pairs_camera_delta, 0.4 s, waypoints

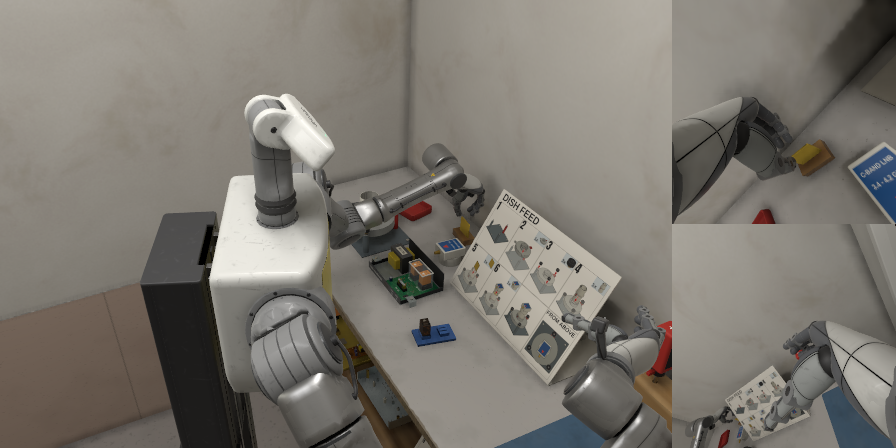R 437 149 1065, -9 -33 94, 99 3 10, 104, tips 9 -10 133, 25 112 135, 7 113 135, -11 113 131. L 384 -38 1955, -3 71 71, -96 19 -23, 22, tips 15 -31 134, 25 -70 135, 7 -70 135, -11 -43 71. Base. Camera 1165, -4 -83 -55

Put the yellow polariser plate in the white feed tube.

R: position x=+1 y=+0 z=+1 rotation rx=+0.1 ry=+0.0 rz=+0.0 | L: position x=+0 y=+3 z=+2 rotation rx=+0.2 ry=+0.1 rz=+0.0 grip=+1 thumb thumb_x=+0 thumb_y=+1 thumb_z=+0 index index_x=+0 index_y=+0 index_z=+0 middle middle_x=+0 middle_y=+0 middle_z=+0 ring ring_x=+0 ring_y=+0 ring_z=-1 | base forward=+1 left=-1 turn_left=+0.0
